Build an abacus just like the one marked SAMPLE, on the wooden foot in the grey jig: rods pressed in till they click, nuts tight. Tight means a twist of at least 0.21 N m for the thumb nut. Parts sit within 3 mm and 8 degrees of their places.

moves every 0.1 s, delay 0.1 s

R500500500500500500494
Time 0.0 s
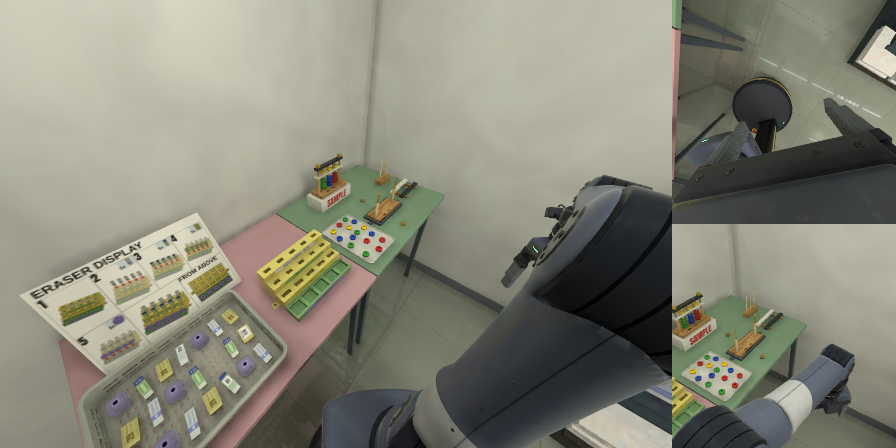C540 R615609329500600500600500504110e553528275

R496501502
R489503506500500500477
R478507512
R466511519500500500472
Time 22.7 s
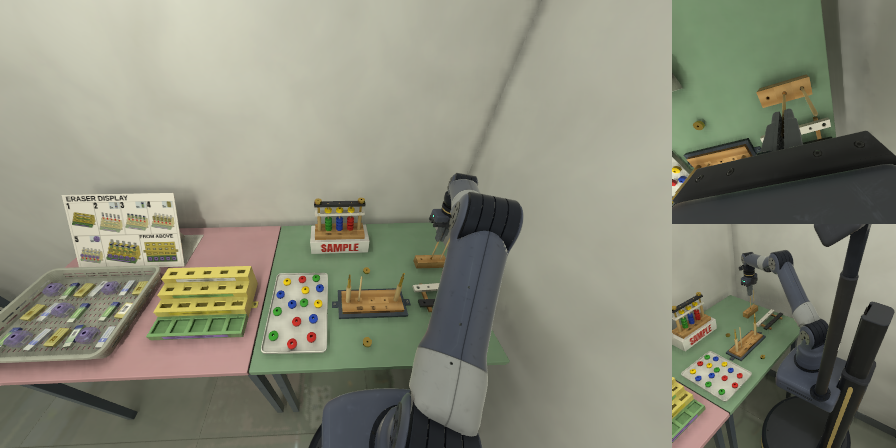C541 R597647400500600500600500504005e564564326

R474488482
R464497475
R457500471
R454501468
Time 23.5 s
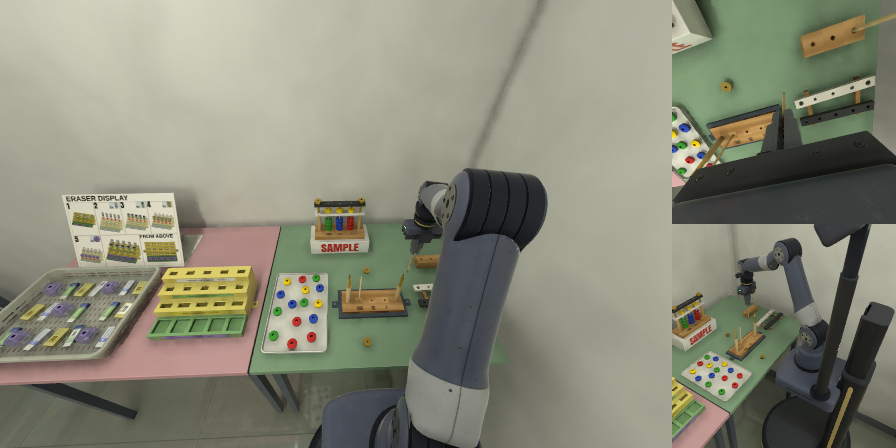C541 R564643378500600500600500504005e548544308

R455502469
R456502469
R457502469
R458502471500500500500
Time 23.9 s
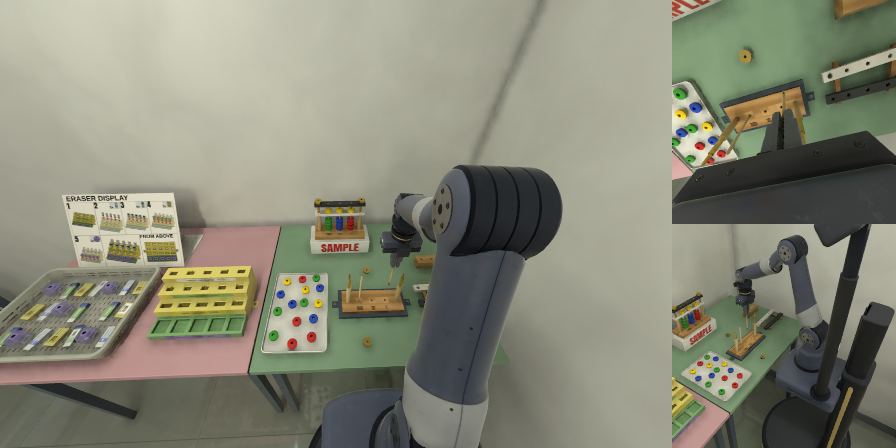C541 R545644365500600500600500504005e540537298

R463502475
R476505483
R488509491
R497506497
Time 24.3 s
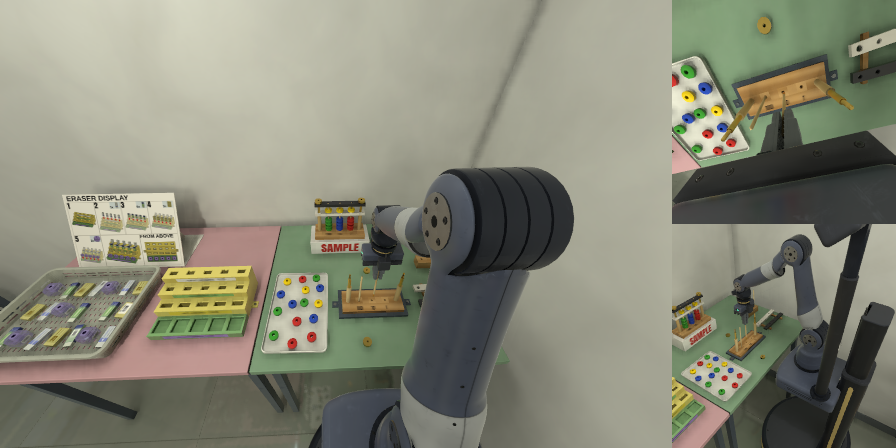C541 R531647355500600500600500503005e533534290

R500502499
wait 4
R501500500
R501500501
hold
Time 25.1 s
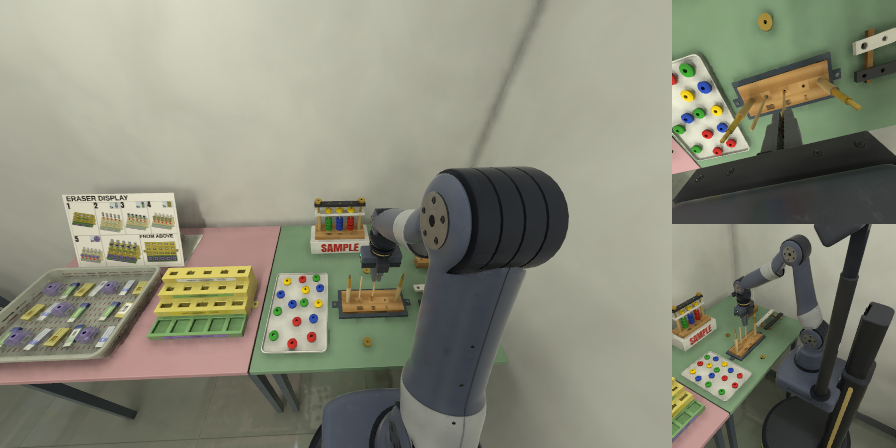C541 R531648356500600500600500504005e534534291

hold
R501500499
hold
R501504499
R501508499
R501510499
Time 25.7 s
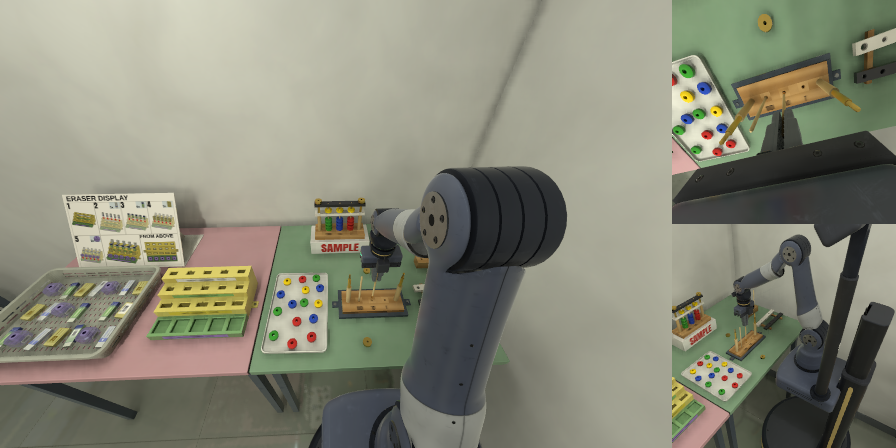C541 R531648356500600500600500504005e534534292

R501509499
R501509500
R500510500
R500507499
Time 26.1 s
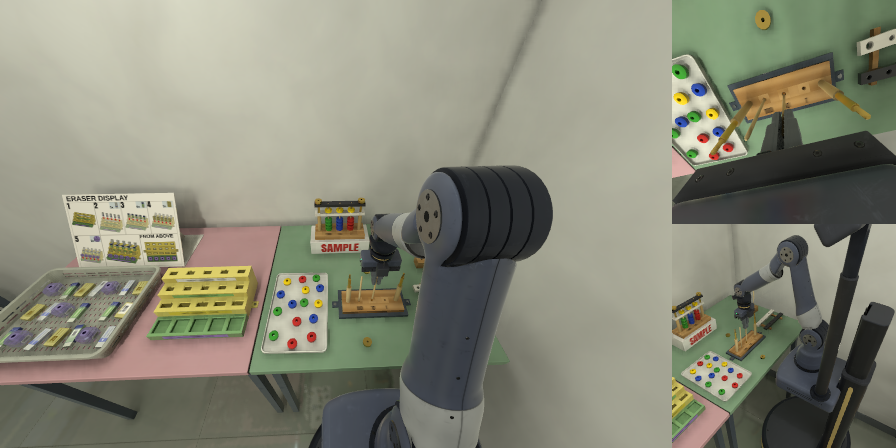C541 R531653356500600500600500504005e534536295

hold
hold
hold
R501502500
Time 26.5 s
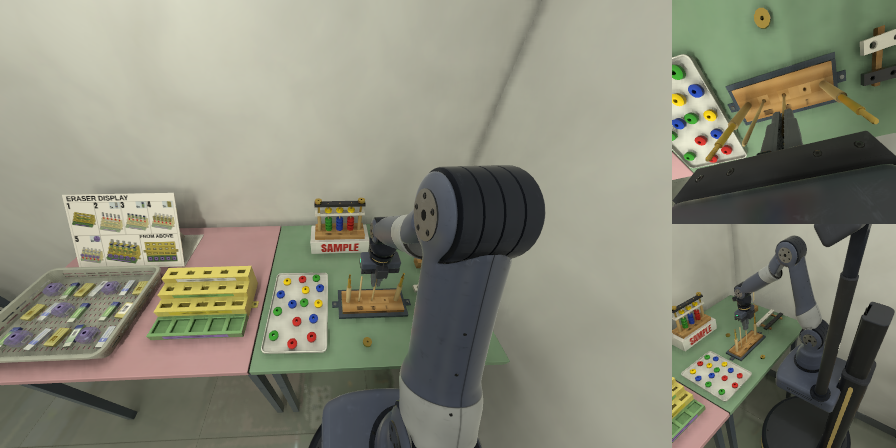C541 R531655355500600500600500503005e533536295

R501503500
R501505500
R500507500
hold
R501506499
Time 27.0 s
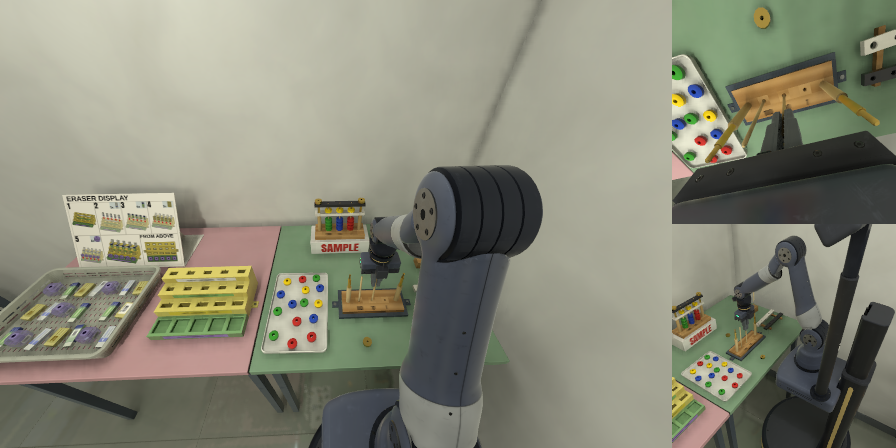C541 R531655355500600500600500503005e533536296

R501504499
R501501499
R501499499
R501497499
hold
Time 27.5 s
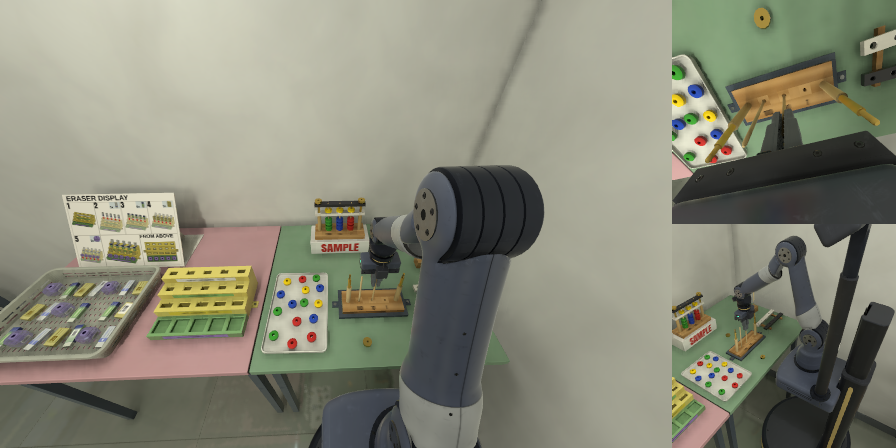C541 R531655356500600500600500504005e534536296

hold
hold
R500499500
R500500500500500500517
hold
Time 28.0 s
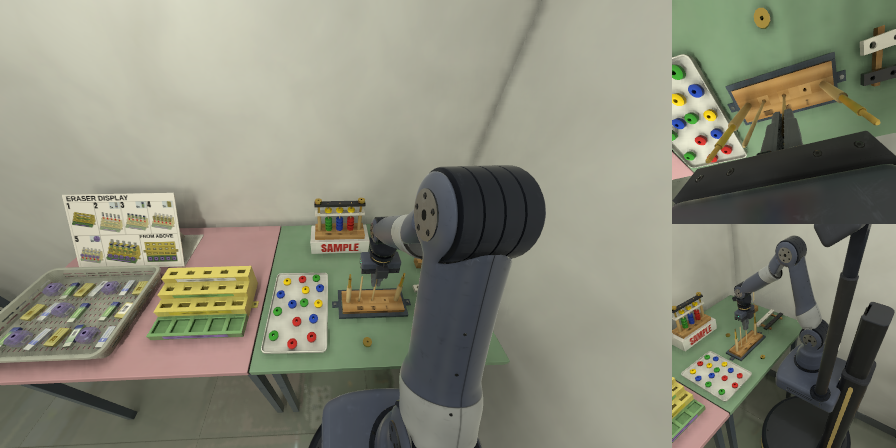C541 R531655356500600500600500504005e534536296

hold
hold
hold
hold
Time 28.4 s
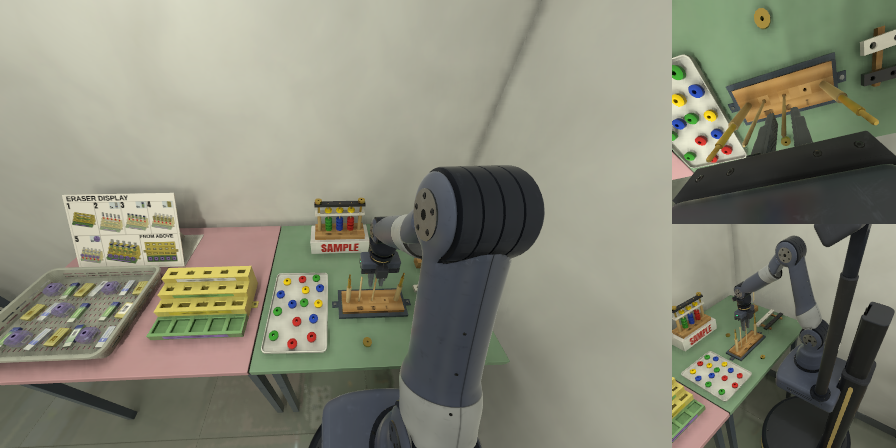C541 R531655356500600500600500504022e534536296

hold
R501493500
R501483500
R501471500
R502461502
R506455507
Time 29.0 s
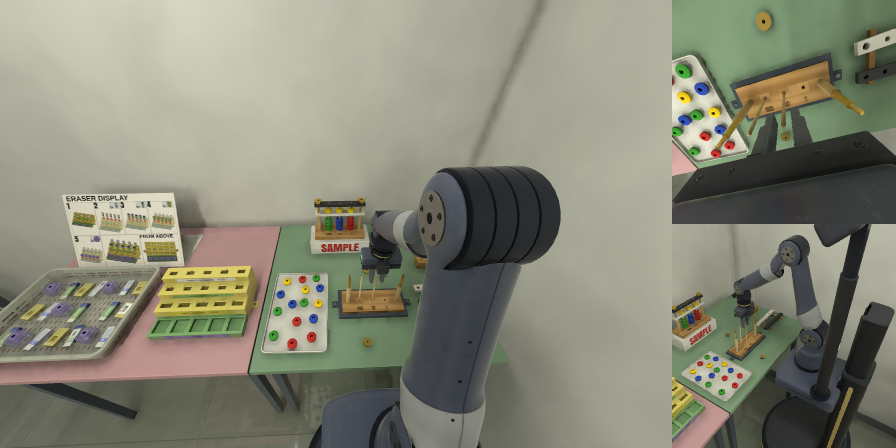C541 R531648356500600500600500504022e534534292

R509453512
R512452516
R516453520
R525460524
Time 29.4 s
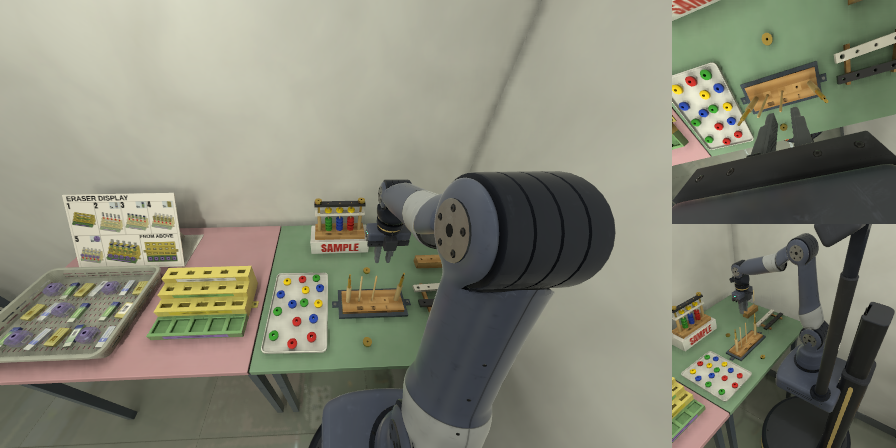C541 R534628360500600500600500503022e535532284

R534472526
R541489526
R545504525
R547515524
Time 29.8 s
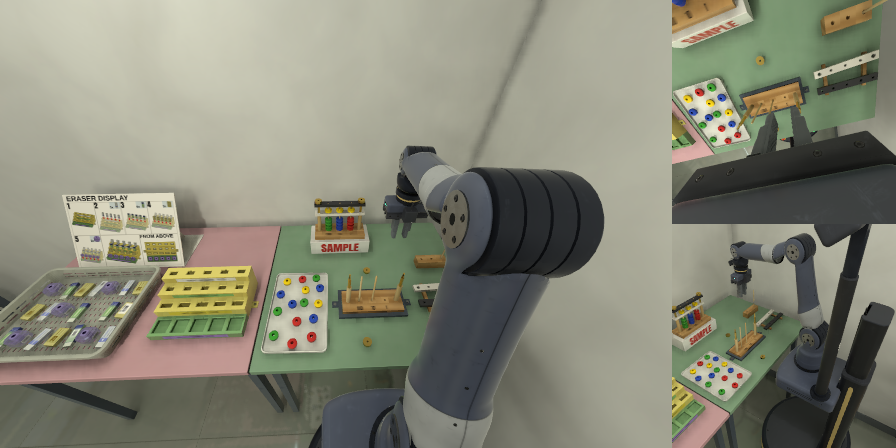C541 R548615371499600500600501503022e538534290

R547519523
R547520522
R546520521501501499500
R546520522
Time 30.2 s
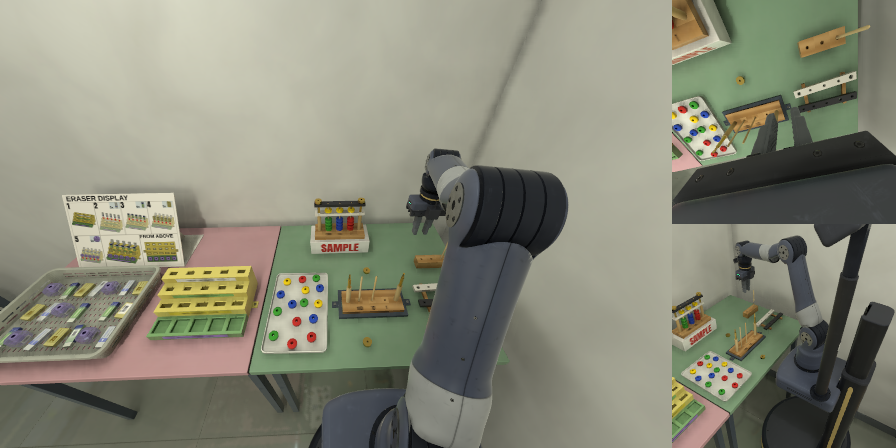C541 R569622382499600499600501504022e548541303

R545520522
R546521522
R546520521501500500503
R544519520
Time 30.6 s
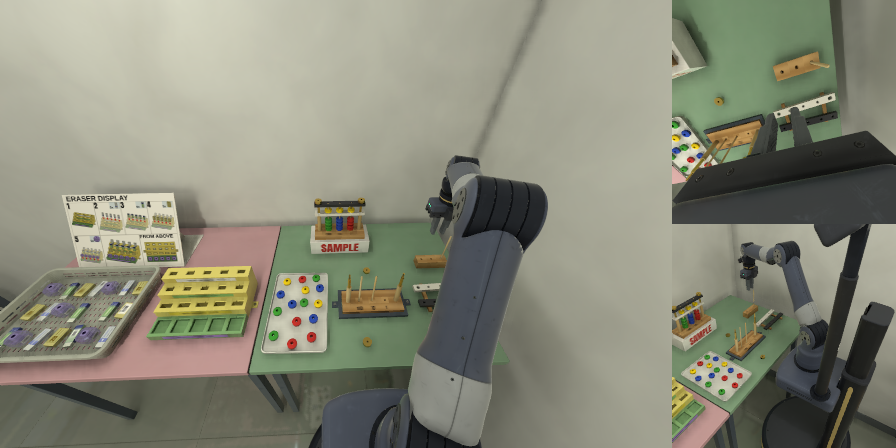C541 R589631391500600500600500503022e558551315

R540517518
R530513514
R518508508
R509503503
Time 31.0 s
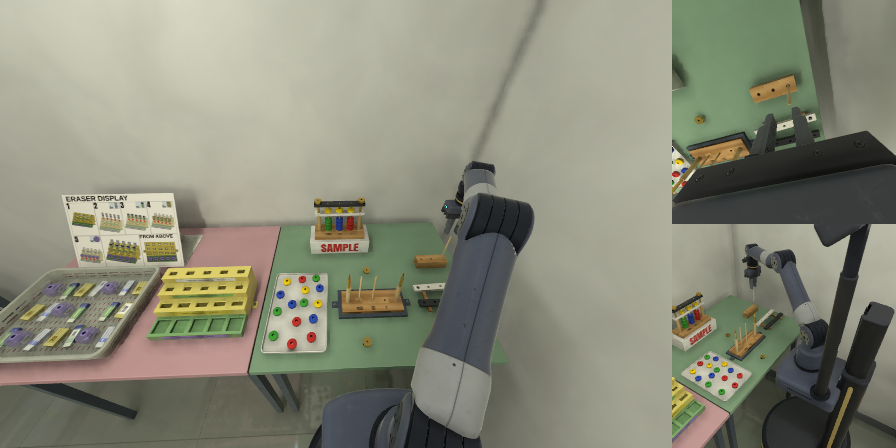C541 R605639399499600500600501503025e568565324

hold
hold
hold
hold
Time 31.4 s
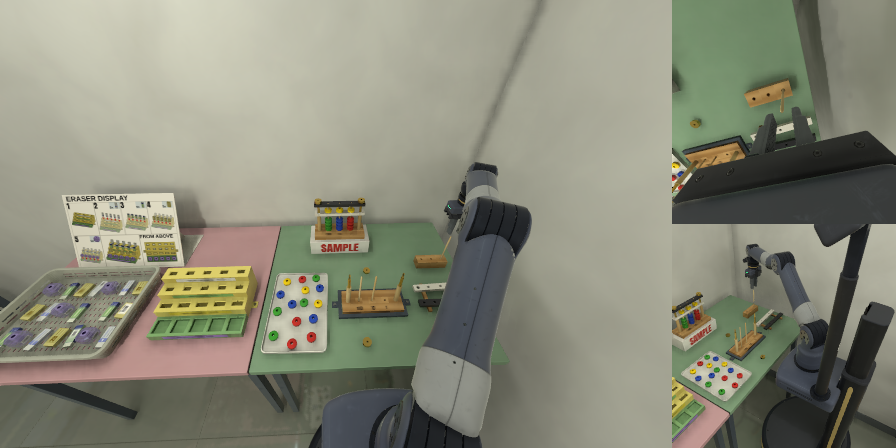C541 R608640400500600500600500503025e570567326

hold
R499499499
R498498499
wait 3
R500507499
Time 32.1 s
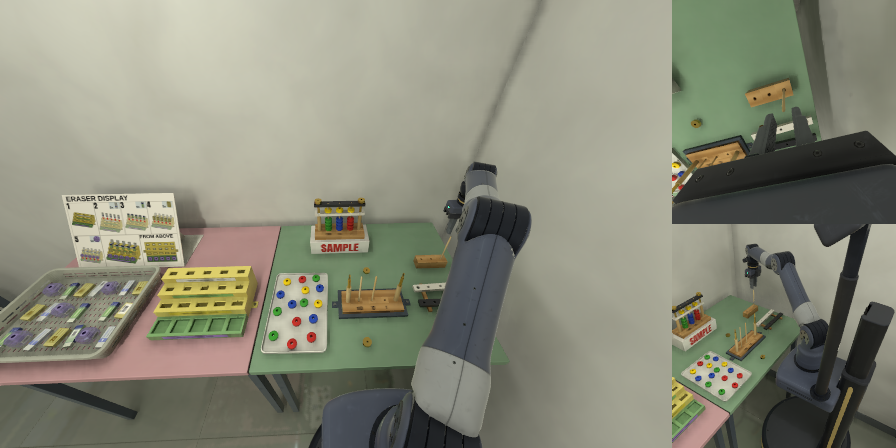C541 R607640400500600500600500503025e569567326

R499516498
R499526499
R500531499
R500527499
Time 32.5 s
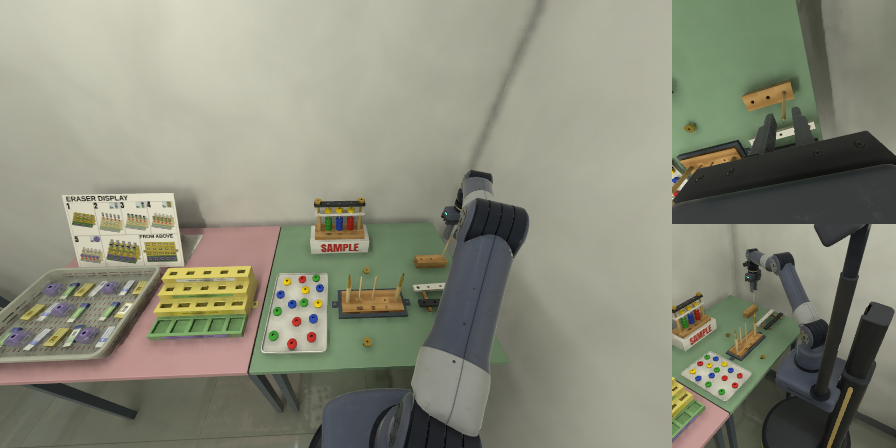C541 R607648400500600500600500503025e570568326

R500518499
R499508499
hold
R500499499
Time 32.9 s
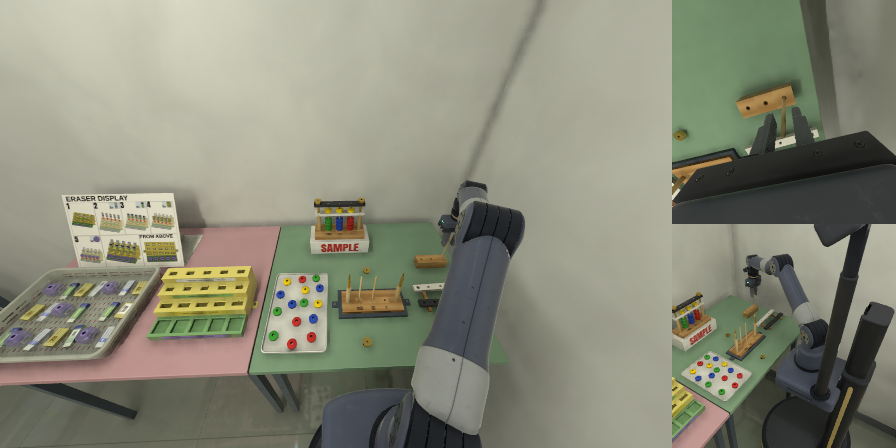C541 R607655400500600500600500503025e570571328

R500499499500500500475
hold
R500499499
hold
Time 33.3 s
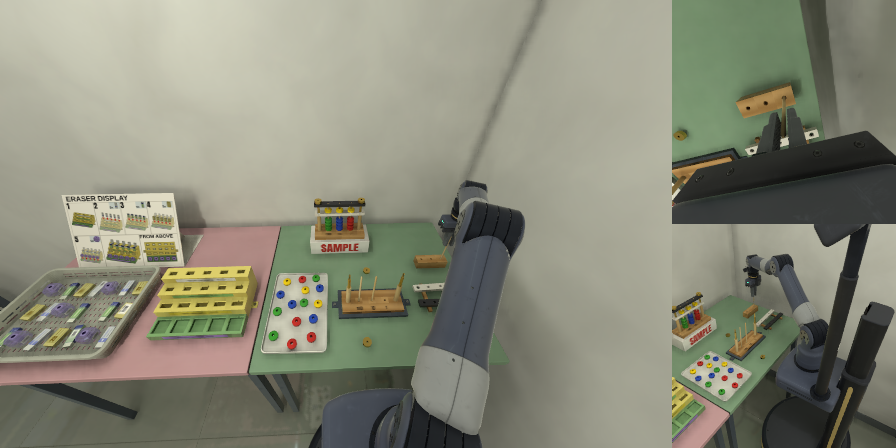C541 R607655400500600500600500503008e570571328

hold
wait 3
R500492499
R500483499
R499472498
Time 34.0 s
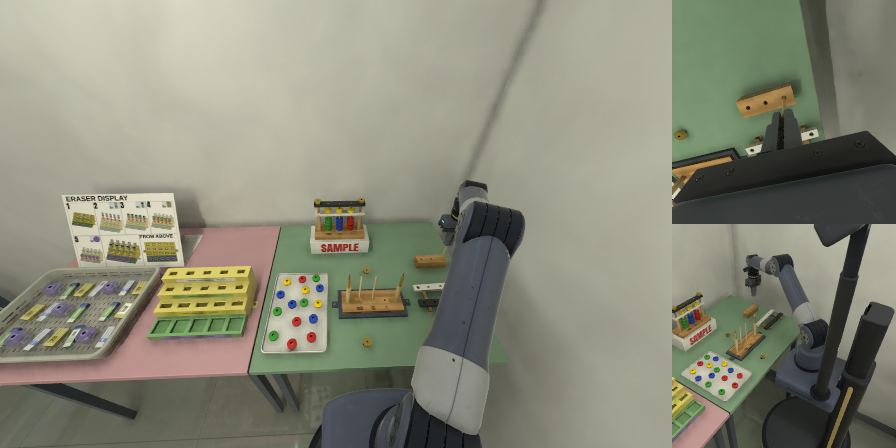C541 R607654400500600500600500503005e570571328

R495468496
R484475491
R472489485
R461497479
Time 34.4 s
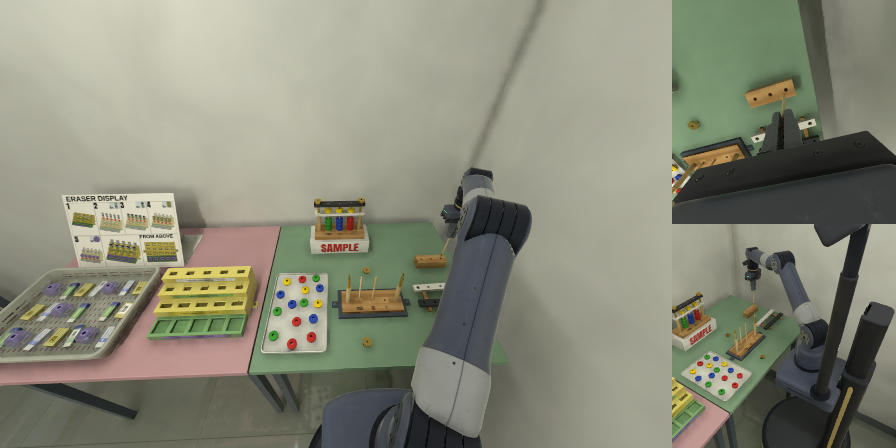C541 R604643399500600500600500503005e568565324

R455500475
R452501474
R452501474
R453501473
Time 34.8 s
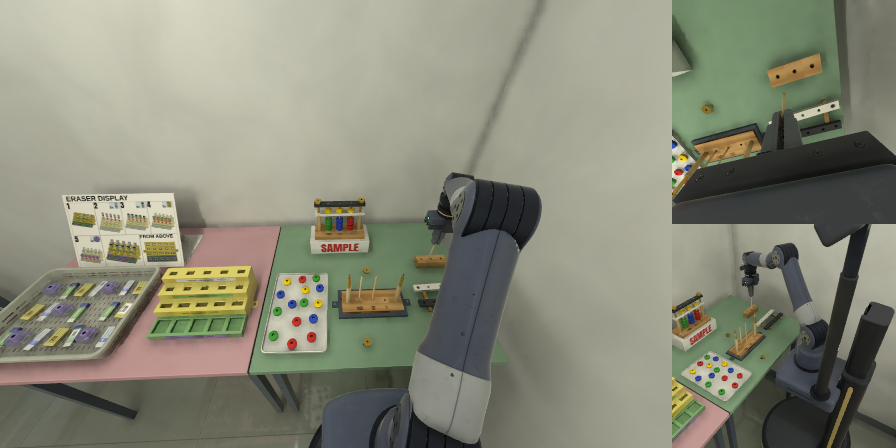C541 R586643389500600501600500503005e557551316

R453502471
R454502469
R455502467
R459501465
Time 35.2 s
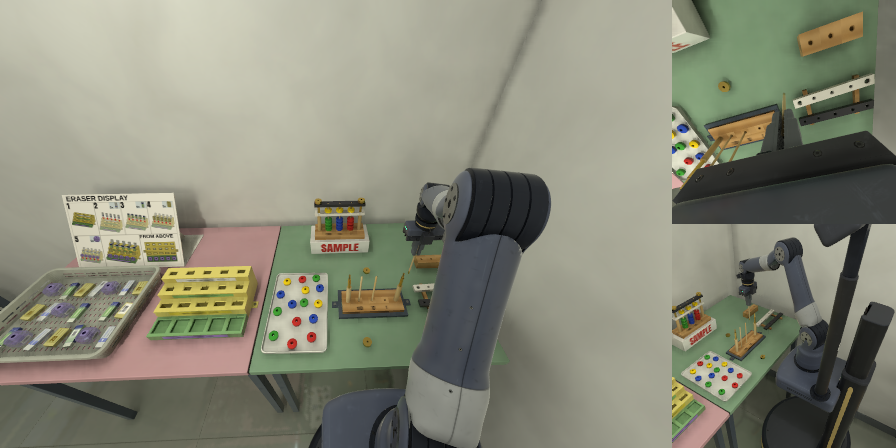C541 R565644377500600501600500503005e547542306

R462502463
R466502464
R471502468
R481505479
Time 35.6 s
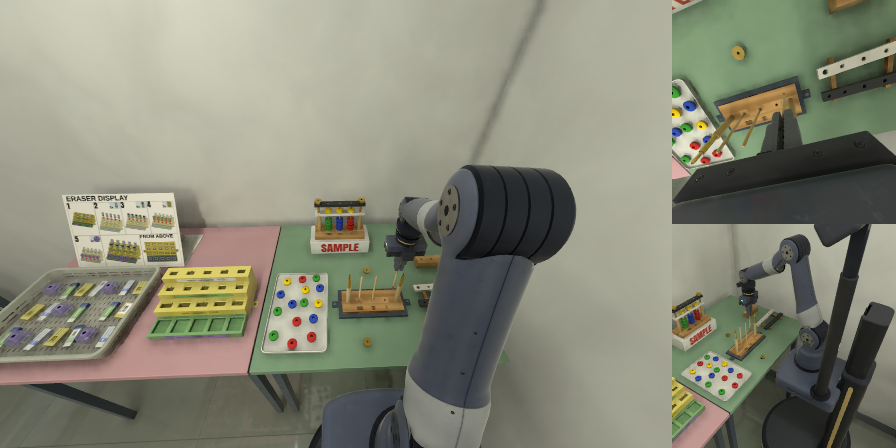C541 R548645362500600501600500503005e540535294

R491508490
R497506497
hold
hold
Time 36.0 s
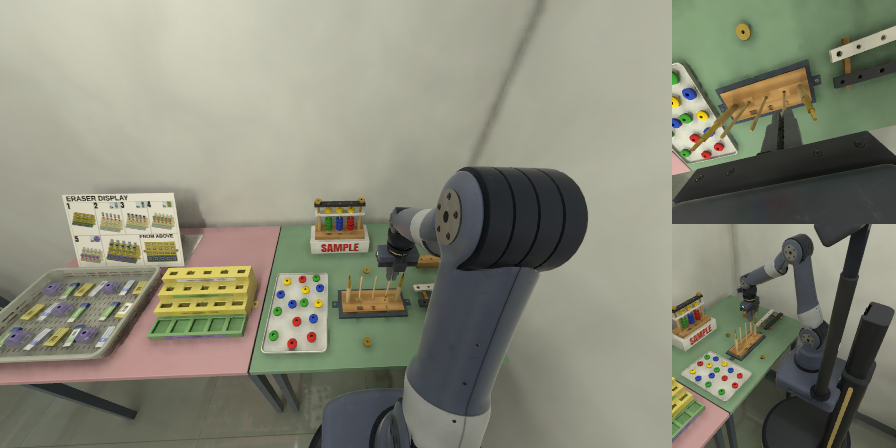C541 R543648356500600500600500503005e538534291

R501500499
R501501499
R501504500
R501507500
R501509499
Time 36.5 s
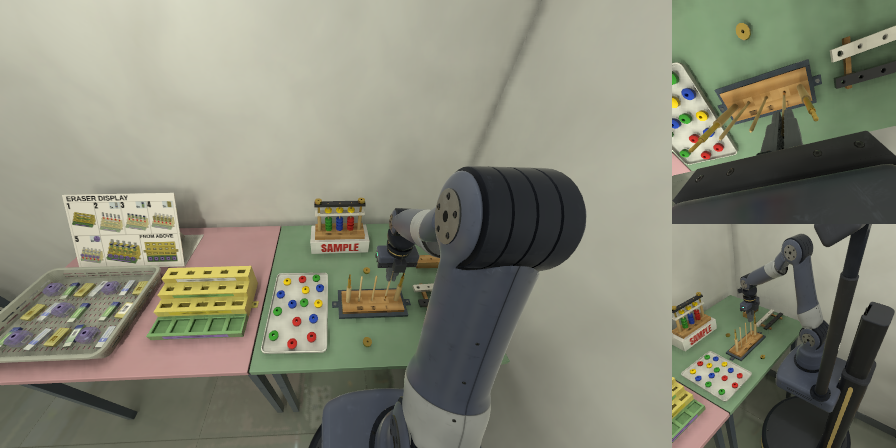C541 R542649355500600501600500502005e537535291

R501510499
R500510500
R500510500
R500506499
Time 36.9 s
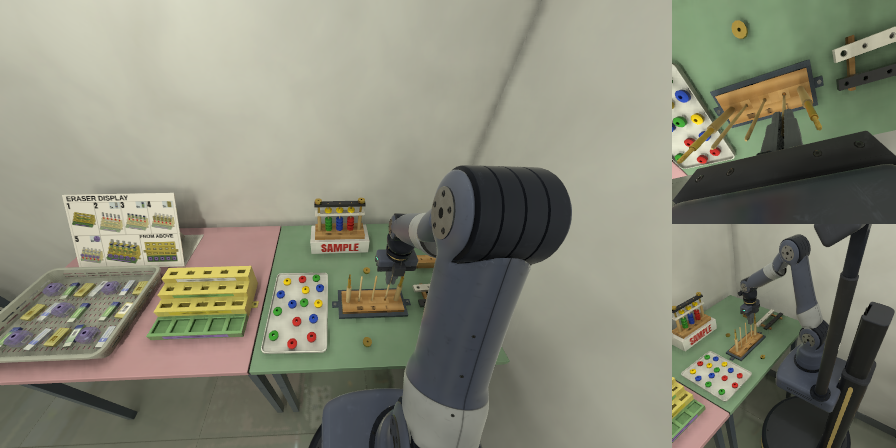C541 R543653356500600500600500503005e538536295

hold
hold
hold
R501500500
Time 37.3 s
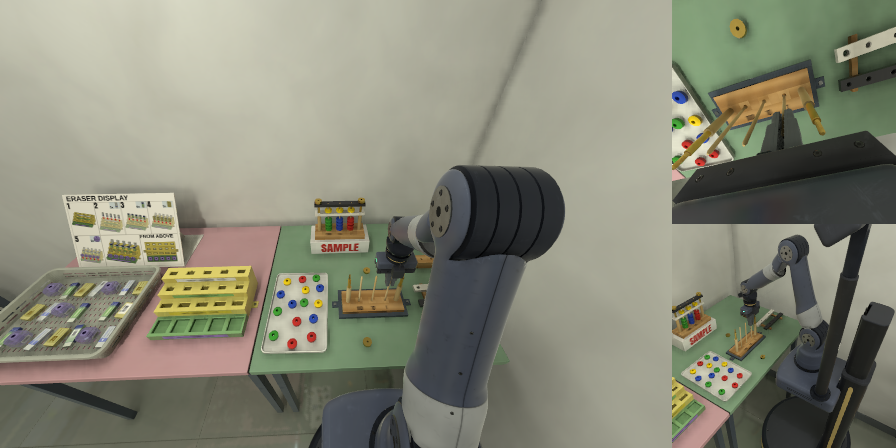C541 R543655356500600501600500503005e539536296

hold
R500501500
R500502499
R500504499
R500505499
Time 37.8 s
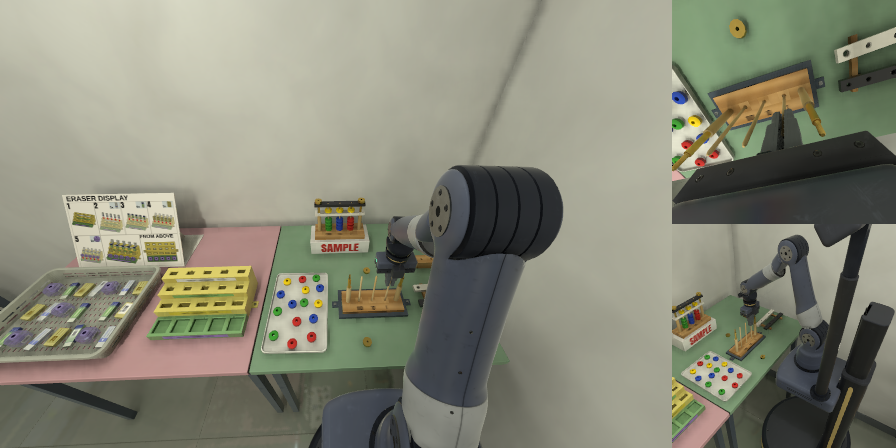C541 R542655355500600500600500502005e537536295

R500506499
hold
R501504500
R501502500
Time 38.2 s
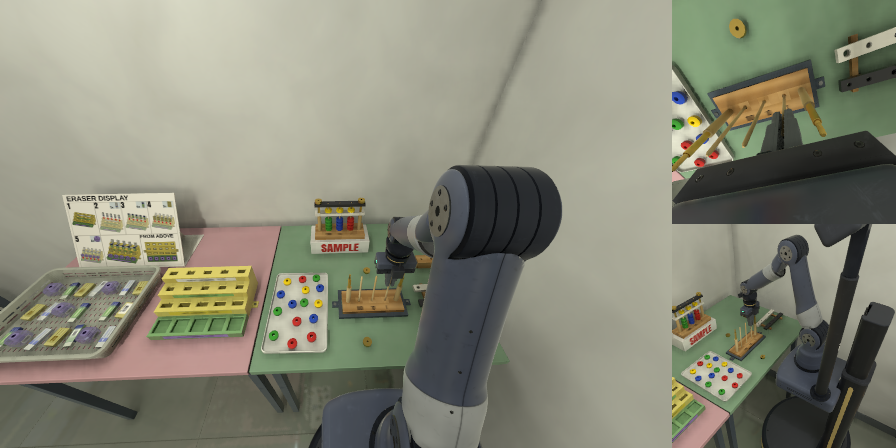C541 R542655355500600500600500502005e538537296

R501500499
R500497499
R500496500
hold
hold
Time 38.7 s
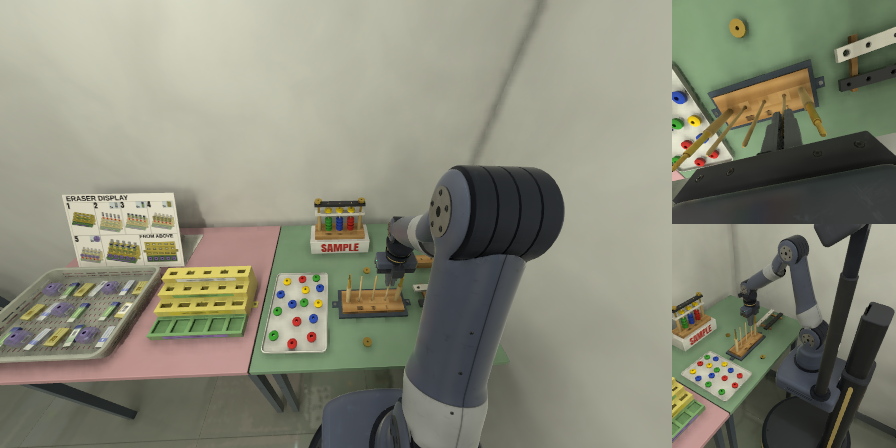C541 R543655356500600500600500503005e538536296

R501498499500500500500
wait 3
R500500499
R500501499500500500517
hold
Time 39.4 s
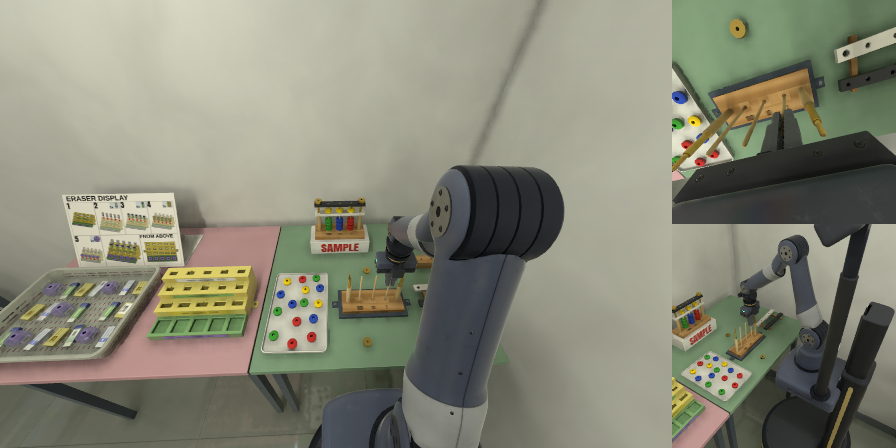C541 R543655356500600500600500503005e538536296

hold
hold
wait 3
R501500500
R501501500
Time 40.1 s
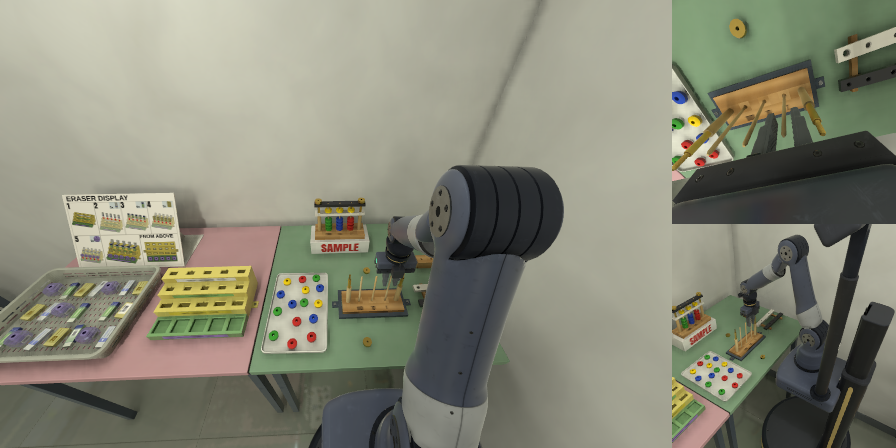C541 R543655356500600500600500503022e538536296

hold
R501500499
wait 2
R500493499
R500484500
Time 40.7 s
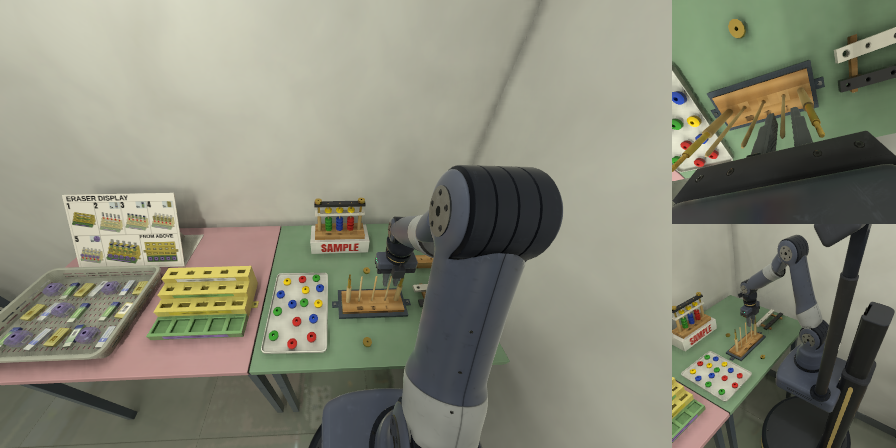C541 R543655356500600500600500503022e539536296

R500472500
R499463502500500500503
R496457506504500500500
R492456511508500500503
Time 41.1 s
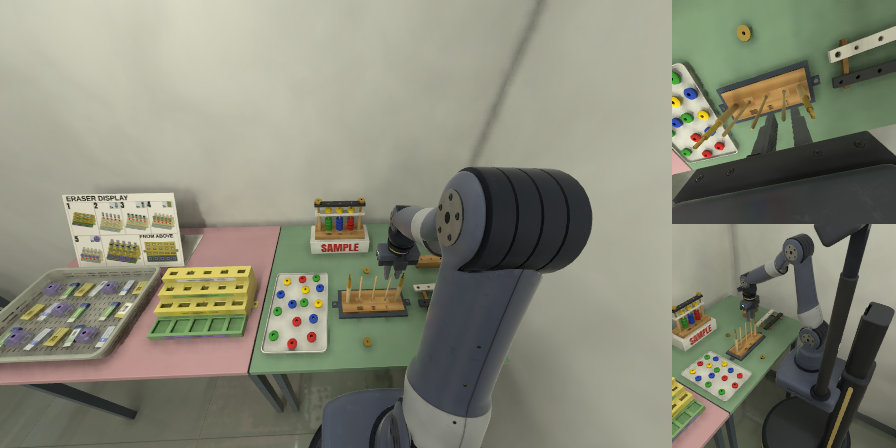C541 R543644357500600501600500503023e538533289

R485456516511500501500
R478459520513500501500
R469467521514500501500
R461476521515500501505
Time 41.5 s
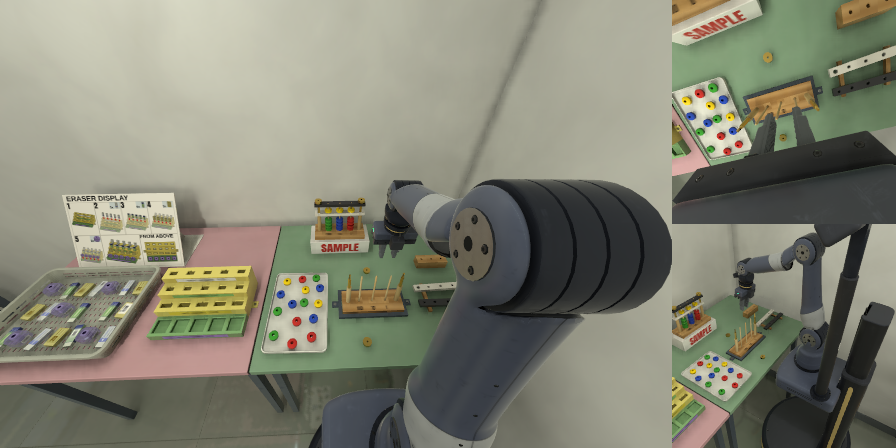C541 R536625362499599516600500502026e535530277

R455487519514500501500
R452496517514500500500
R450501516514500501500
R450503516513500501504
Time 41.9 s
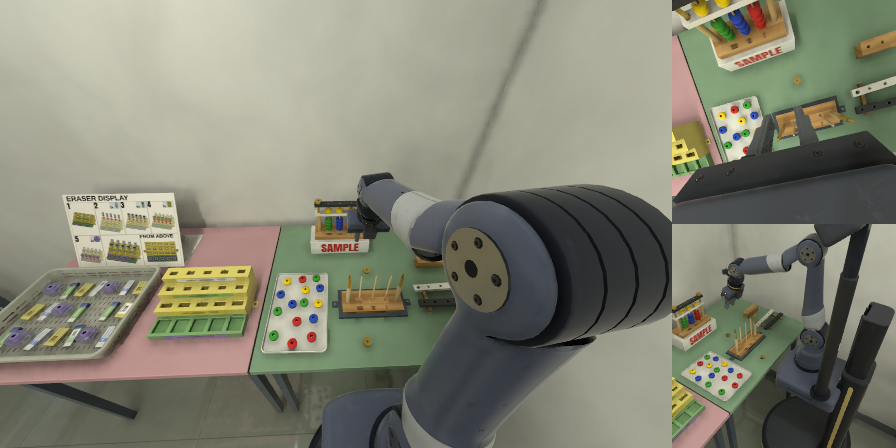C541 R517619371500593536600500502031e532530274

R451504515512500501500
R450504515513499501500
R453503514513499501500
R457503513511500501503
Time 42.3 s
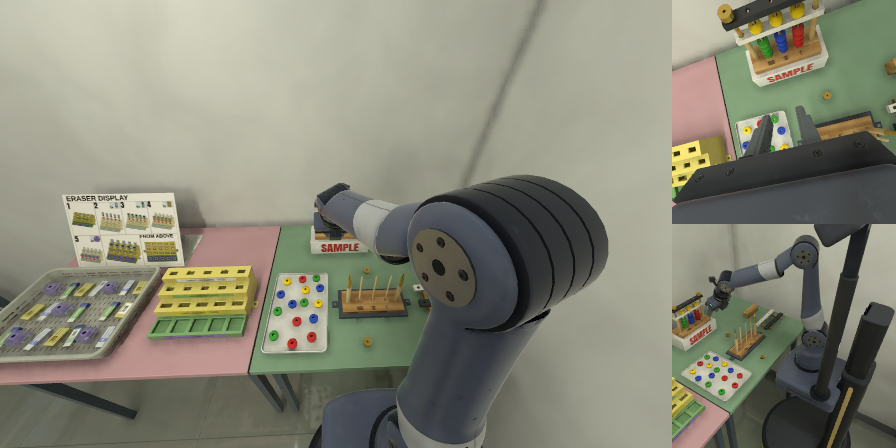C541 R496620379499584554600500503035e527531279

R469502510508500501500
R480502506505499501500
R492501502503499500500
R499500500501500500500
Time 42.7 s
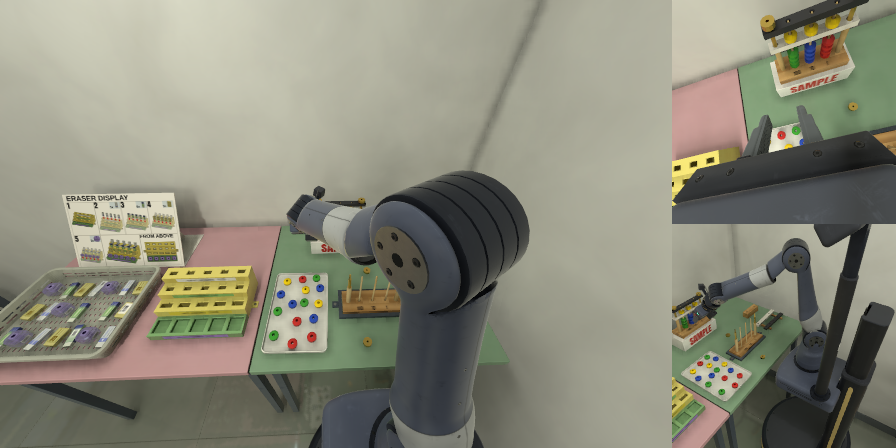C541 R481621384498577564600500503038e521533284

hold
hold
R501499500
hold
R501501500
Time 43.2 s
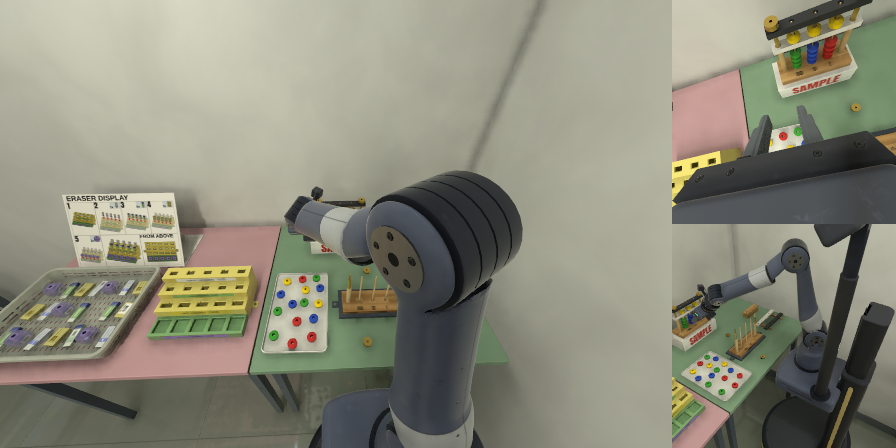C541 R480621384498577564600500502038e519533283

R501504499e500505500
R501510499e500511499
R501515499e500517499
R501520500e500520500
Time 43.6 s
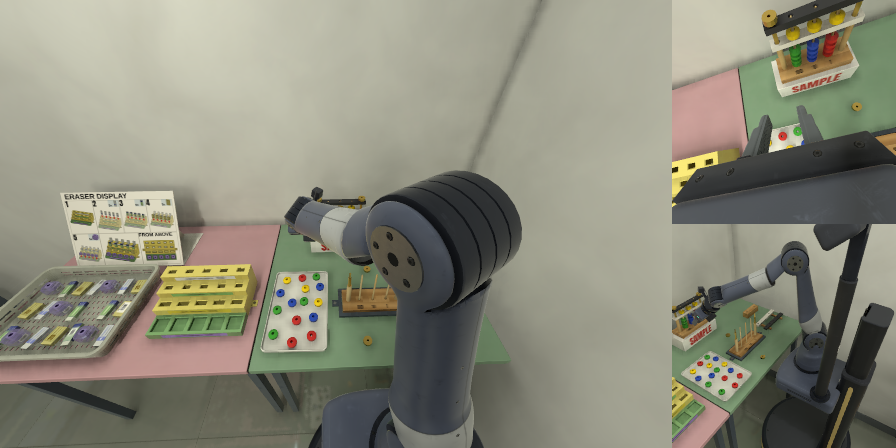C540 R482623386498577564600500503038e522534286

R501524500e499522501
R501527499e499523502
R501523499e499522501
R501520499e500521500
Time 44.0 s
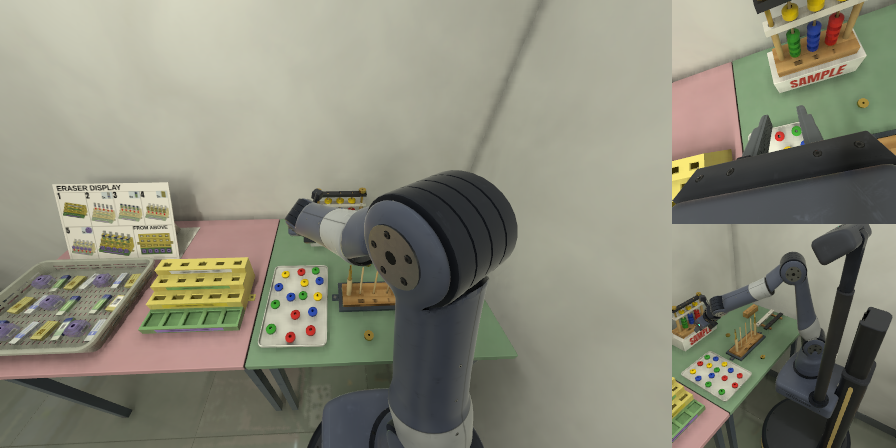C541 R478626382498577564600500503038e517536283

R501519500e500521500
R501520500e500521500
R501521500e500521500
R501521499e500521500
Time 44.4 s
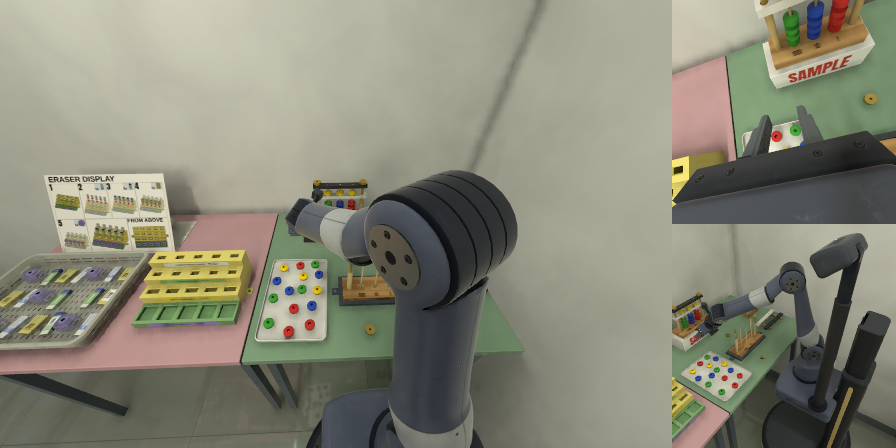C540 R481624385498577564600500503038e520534286

R501521499e500521500
R500520499e500521500
R500520500e500521500
R501520500e500521500
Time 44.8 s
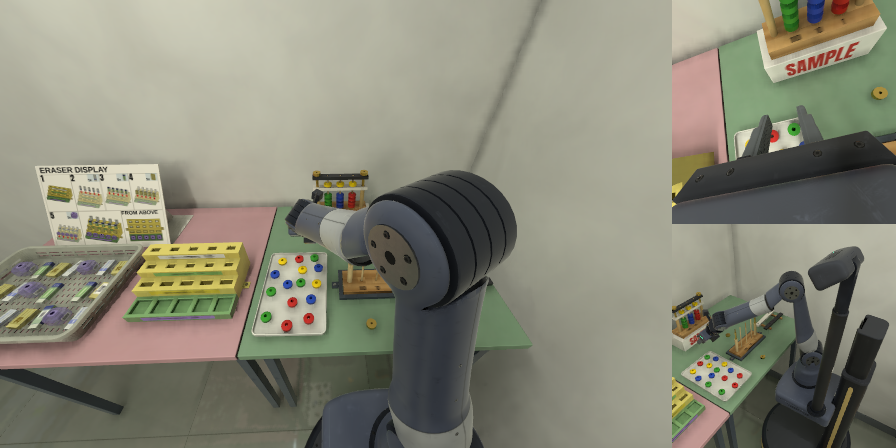C540 R483625383498577564600500503038e522534284

R501520500e500521500
R501520499e500521500
R501519499e500520499
R501519499e500520499
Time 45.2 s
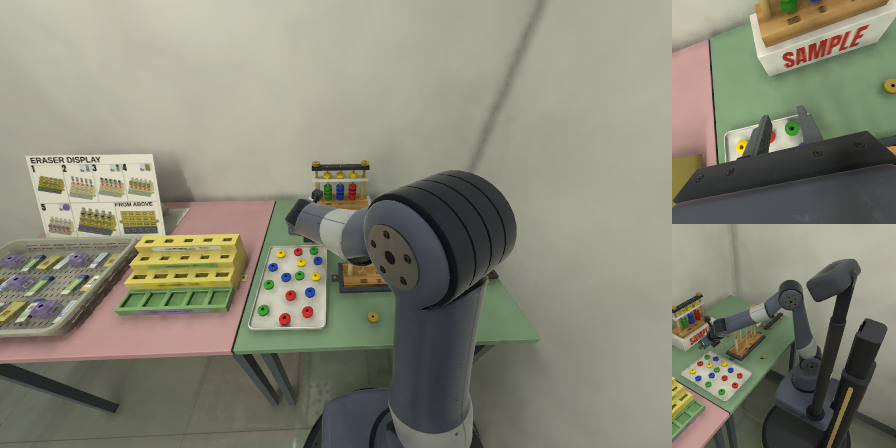C541 R477624387498577564600500503038e516535288

R501518500e500520499
R501515500e501520498
R501511500e501516498
Re501508499
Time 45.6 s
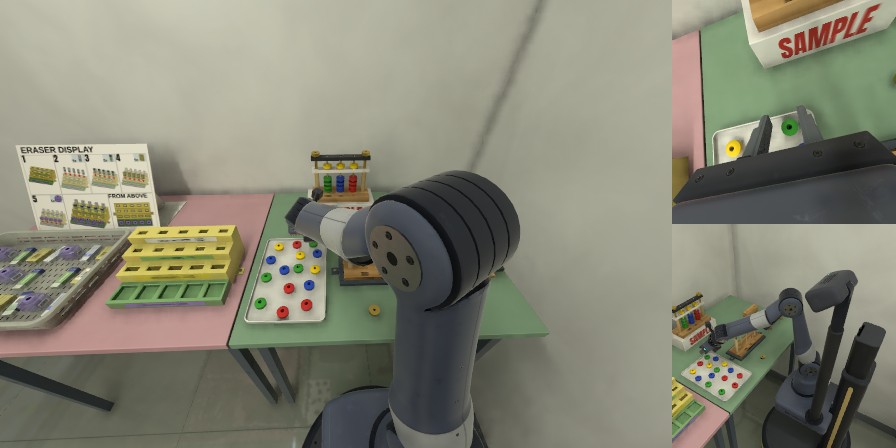C541 R483623383498577564600500502038e522534283

hold
hold
hold
R500506498
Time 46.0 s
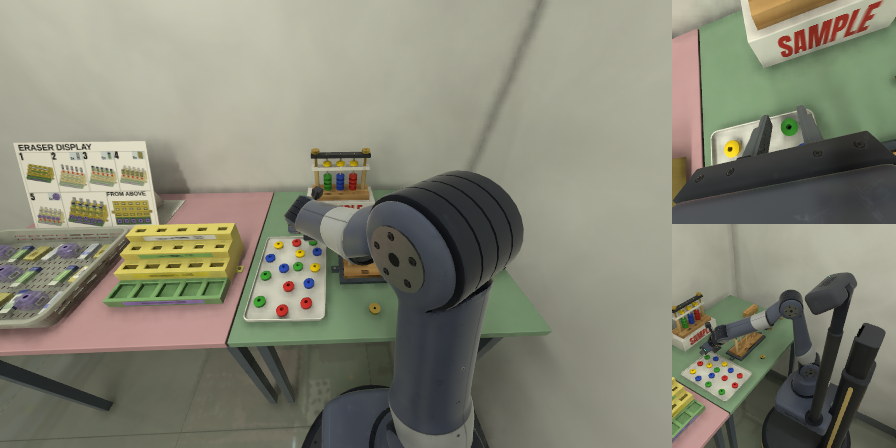C540 R482622386498577564600500503038e522534285

R500513496
R501518496
R501520497
R501517498
